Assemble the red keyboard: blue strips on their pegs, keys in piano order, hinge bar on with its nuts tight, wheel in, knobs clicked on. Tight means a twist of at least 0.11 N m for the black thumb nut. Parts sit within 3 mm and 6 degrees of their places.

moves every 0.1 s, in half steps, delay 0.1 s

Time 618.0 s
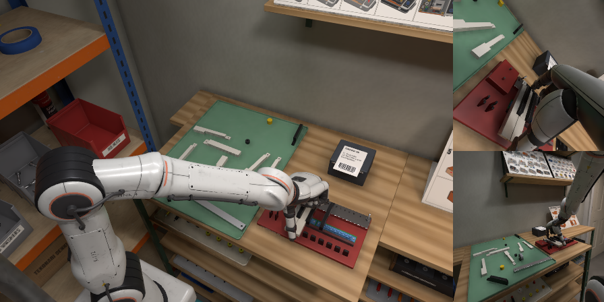C546 R540718392522597489552498585102t521483675i521649676m509563596r485558586l469557578e427604338

R500496498m500500508r500500503l501499506
R498478500i500499500m500499507
R497456504r500500503
R485444522500502502500r500500503l501500502
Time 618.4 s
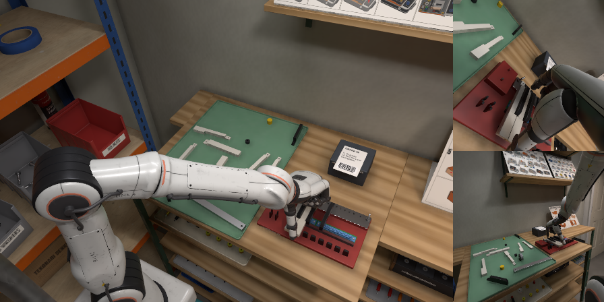C546 R539711393522597489552497585099t522484675i521647676m509561605r486558590l470556584e425604337

R470444546502504504500r500500503
R458458566503506508500r500500503
R451476577505508509500r500499502
R448488585507510509500
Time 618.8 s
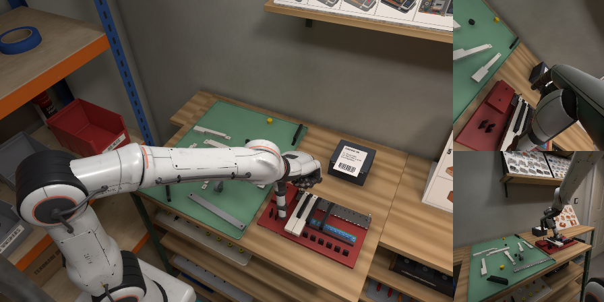C546 R530704408517598491557498582099t522484675i521647676m509561605r486557593l470556585e420604336

R448492585507510509500
R448496583507508511500
R448500581509508511500
R446504583509510509500
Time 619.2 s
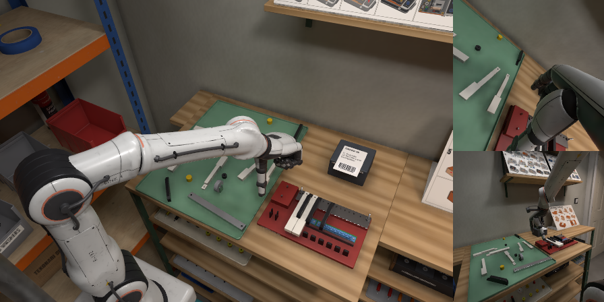C546 R518703427509599495563498578099t522484675i521647676m509561605r486557594l470556585e422604337

R446510583509510509500
R449522579509510511500
R455536574509508509500
R465554557507506507500
